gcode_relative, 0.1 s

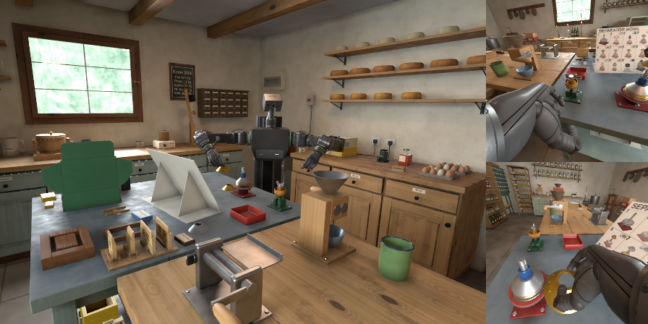R 615 -274 160, -12 58 -81, 98 20 0, 18, tips 14 18 91, 14 59 92, 5 37 57, -9 34 50, -18 34 46. L 620 145 163, -15 -57 -81, -97 26 0, 25, tips 13 -13 90, 14 -66 91, 5 -37 62, -8 -34 55, -18 -33 50. Base. Camera 2095 -114 491, -98 -4 -20, -4 100 2

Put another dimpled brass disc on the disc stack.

T1 G91 G1 X-1.3 Y15.1 Z17.1 A0.0 B0.0 C0.0 S3.0
